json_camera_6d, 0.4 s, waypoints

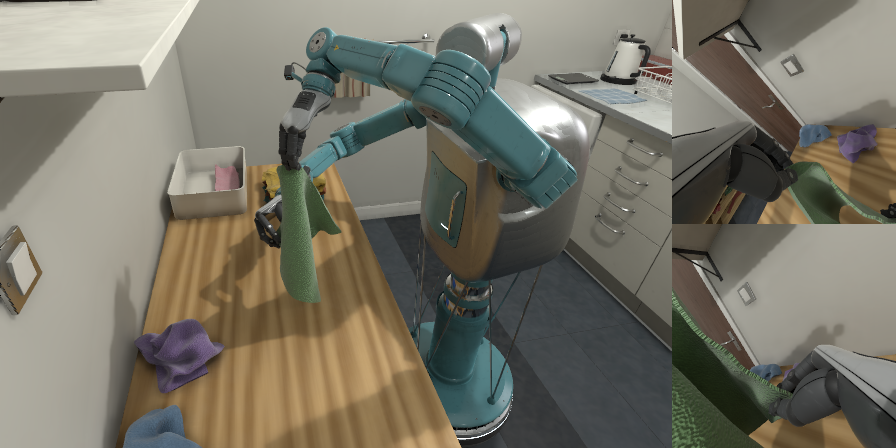R -139 39 1000, 33 79 -52, -93 18 -32, 0, tips 15 38 125, 21 48 125, 5 48 126. L -82 -121 820, -9 85 52, 36 -46 81, 0, tips 19 -45 121, 21 -58 125, 5 -52 123. Base. Camera 772, 0 -83 -56
{"right": {"position": [-0.139, 0.039, 1.000], "rotation": [0.161, -0.592, -0.790, -0.930, 0.177, -0.322], "gripper": 0.000, "thumb": [0.015, 0.038, 0.125], "index": [0.021, 0.048, 0.125], "middle": [0.005, 0.048, 0.126]}, "left": {"position": [-0.082, -0.121, 0.820], "rotation": [-0.930, -0.257, 0.261, 0.356, -0.459, 0.814], "gripper": 0.000, "thumb": [0.019, -0.045, 0.121], "index": [0.021, -0.058, 0.125], "middle": [0.005, -0.052, 0.123]}, "base": [0.000, 0.000, 0.000]}

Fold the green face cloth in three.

{"right": {"position": [-0.139, -0.005, 1.030], "rotation": [0.250, -0.399, -0.882, -0.935, 0.136, -0.327], "gripper": 0.000, "thumb": [0.021, 0.079, 0.102], "index": [0.018, 0.022, 0.110], "middle": [0.005, 0.035, 0.118]}, "left": {"position": [-0.076, -0.115, 0.822], "rotation": [-0.832, -0.426, 0.356, 0.530, -0.417, 0.739], "gripper": 0.000, "thumb": [0.021, -0.074, 0.104], "index": [0.020, -0.033, 0.113], "middle": [0.005, -0.044, 0.118]}, "base": [0.000, 0.000, 0.000]}
